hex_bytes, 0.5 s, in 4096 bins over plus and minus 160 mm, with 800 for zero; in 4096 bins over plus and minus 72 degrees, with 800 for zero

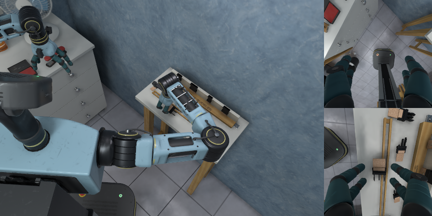R 83 984 636, 8 98 18, 63 -19 75, 55, tips 19 -35 131, 19 35 131, -19 35 131, -19 -35 131. L -404 775 673, 0 100 0, 100 0 -5, 112, tips 19 66 131, 19 -66 131, -19 -66 131, -19 66 131. Base. Camera 1043, 4 85 53, 100 -5 0

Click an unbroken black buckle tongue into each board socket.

7E982C9867EF808800822800800800800800800800800800800800800800800800800800800000800800800800800800800800800800800800800800800
